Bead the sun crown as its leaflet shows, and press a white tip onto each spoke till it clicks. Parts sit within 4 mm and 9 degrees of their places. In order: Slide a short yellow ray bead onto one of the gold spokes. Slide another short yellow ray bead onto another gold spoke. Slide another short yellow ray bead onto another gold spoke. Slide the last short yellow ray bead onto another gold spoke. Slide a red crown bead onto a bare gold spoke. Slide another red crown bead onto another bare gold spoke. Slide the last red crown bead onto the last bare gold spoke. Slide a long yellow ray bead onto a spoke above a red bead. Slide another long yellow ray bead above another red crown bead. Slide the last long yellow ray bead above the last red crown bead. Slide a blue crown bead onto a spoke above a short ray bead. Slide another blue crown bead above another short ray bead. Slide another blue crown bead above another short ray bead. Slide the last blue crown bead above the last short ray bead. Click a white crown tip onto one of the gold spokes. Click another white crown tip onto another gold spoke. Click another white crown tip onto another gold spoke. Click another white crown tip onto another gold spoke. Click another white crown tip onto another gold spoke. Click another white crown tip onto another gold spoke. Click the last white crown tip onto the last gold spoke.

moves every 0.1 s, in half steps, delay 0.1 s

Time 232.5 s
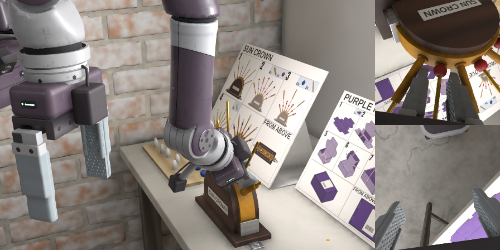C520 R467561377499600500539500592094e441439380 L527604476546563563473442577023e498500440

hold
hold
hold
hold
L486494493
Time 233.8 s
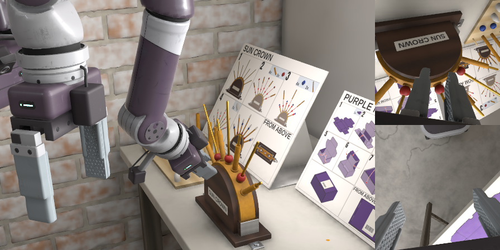C520 R467561377499600500539500592094e441439380 L506603488545567559463454581023e494499447

L449516593481488490500
L449514593481488490500
L453514593481486488500
L463516596480486487500
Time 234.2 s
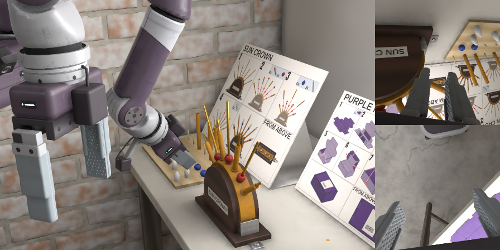C520 R467561377499600500539500592094e441439380 L496607509545571554452469582023e494502481

L477514599480486487500
L499512601480486487500
L520510599481486485500
L542508592481488488500
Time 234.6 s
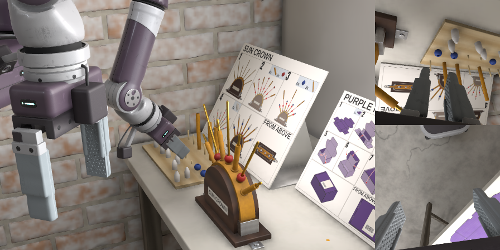C520 R467561377499600500539500592094e441439380 L496611531547574547441487580023e480501514

L557508585483488489500
L561518573486490493500
L556526561489492494500
L539524541493496496500
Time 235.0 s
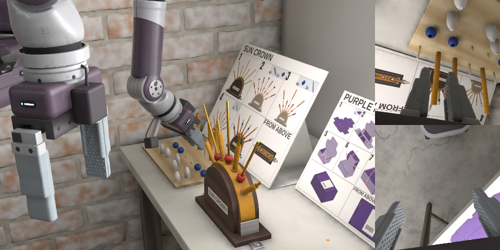C520 R467561377499600500539500592094e441439380 L509615548548576543435499576023e479503521

L520518522
L506510506
hold
hold
